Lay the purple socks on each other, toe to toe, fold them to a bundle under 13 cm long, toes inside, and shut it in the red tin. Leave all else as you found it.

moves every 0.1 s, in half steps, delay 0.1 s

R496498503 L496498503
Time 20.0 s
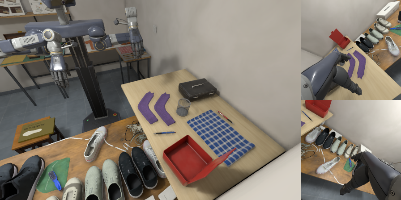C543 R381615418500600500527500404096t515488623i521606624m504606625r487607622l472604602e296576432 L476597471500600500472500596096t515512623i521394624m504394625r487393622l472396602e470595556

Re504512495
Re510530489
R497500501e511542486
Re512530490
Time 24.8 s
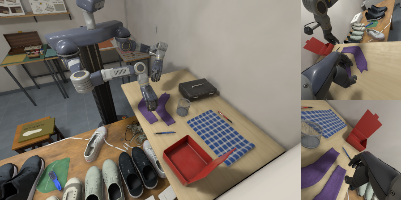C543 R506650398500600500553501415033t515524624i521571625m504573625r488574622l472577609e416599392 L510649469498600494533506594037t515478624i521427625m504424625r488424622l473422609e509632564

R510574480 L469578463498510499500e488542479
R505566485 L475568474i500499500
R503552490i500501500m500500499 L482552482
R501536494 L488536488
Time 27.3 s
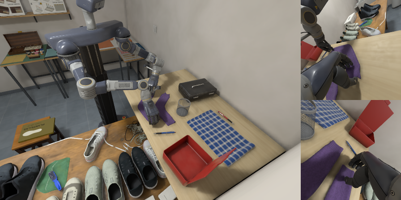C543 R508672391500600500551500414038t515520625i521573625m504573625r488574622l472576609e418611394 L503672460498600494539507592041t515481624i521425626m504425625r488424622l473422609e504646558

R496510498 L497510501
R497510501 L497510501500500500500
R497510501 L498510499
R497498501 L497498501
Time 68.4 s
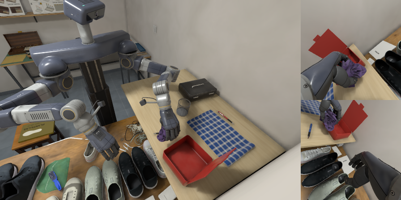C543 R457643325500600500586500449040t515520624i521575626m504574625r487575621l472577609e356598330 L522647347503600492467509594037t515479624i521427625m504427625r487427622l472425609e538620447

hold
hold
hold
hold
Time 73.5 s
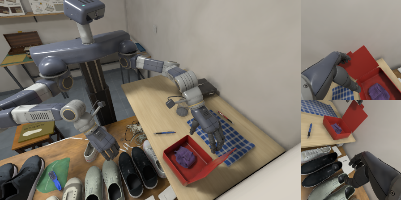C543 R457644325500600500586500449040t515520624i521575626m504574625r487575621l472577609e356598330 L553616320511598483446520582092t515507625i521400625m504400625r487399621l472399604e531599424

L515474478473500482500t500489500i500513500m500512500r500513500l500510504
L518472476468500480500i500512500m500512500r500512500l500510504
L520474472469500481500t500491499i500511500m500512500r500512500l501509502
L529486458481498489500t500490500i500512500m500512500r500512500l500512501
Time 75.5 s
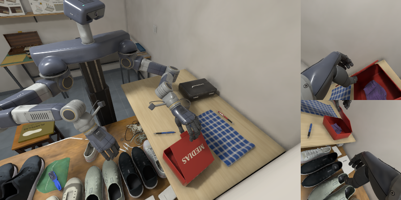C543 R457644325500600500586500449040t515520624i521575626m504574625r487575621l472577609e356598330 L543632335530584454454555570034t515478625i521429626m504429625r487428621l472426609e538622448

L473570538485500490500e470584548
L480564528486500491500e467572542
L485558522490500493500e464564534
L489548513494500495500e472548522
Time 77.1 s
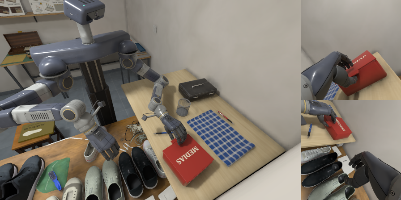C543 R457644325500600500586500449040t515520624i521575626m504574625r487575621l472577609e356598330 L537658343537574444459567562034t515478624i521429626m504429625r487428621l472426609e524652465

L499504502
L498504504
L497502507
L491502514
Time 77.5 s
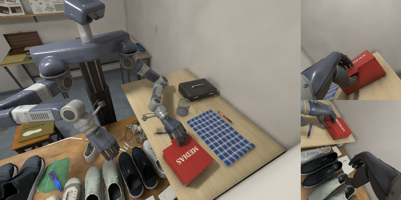C543 R457644325500600500586500449040t515520624i521575626m504574625r487575621l472577609e356598330 L537659343537574444459567561034t515477624i521429626m504429625r487428621l472426609e524652465

L485504522
L476500535e492504525
L472490544502500501500
L471470546507500503500
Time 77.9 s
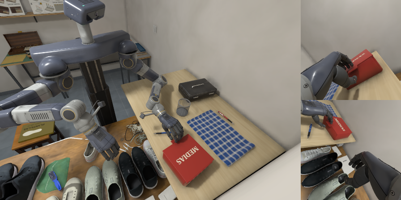C543 R457644325500600500586500449040t515520624i521575626m504574625r487575621l472577609e356598330 L533659349537574444459567561034t515477624i521429626m504429625r487428621l472426609e522654469

L473452542512500508500
L480440532515500510500t500500501
L485442522515500510500e544442477
L490464511510500507500
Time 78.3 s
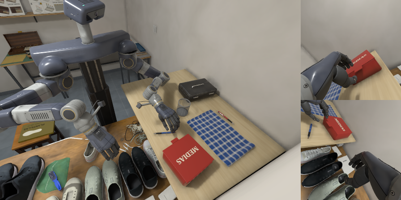C543 R457644325500600500586500449040t515520624i521575626m504574625r487575621l472577609e356598330 L528649357533581451455559567034t515477624i521429626m504429625r487428621l472426609e526648471

hold
hold
R498498504 L498498504
hold
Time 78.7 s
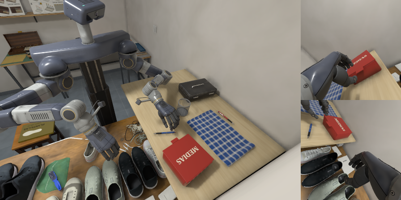C543 R457644325500600500586500449040t515520624i521575626m504574625r487575621l472577609e356598330 L528646358531583453454556569034t515477625i521429626m504429625r487428621l472426609e530643469

hold
hold
hold
hold
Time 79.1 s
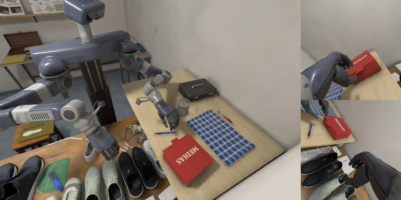C543 R457644325500600500586500449040t515520624i521575626m504574625r487575621l472577609e356598330 L527646358531583453454556569034t515477625i521429626m504429625r487428621l472426609e530643469

hold
hold
hold
hold
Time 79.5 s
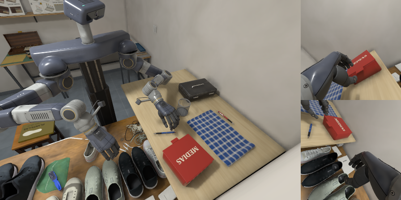C543 R457644325500600500586500449040t515520624i521575626m504574625r487575621l472577609e356598330 L527646358531583453454556569034t515477625i521429626m504429625r487428621l472426609e530643469

done
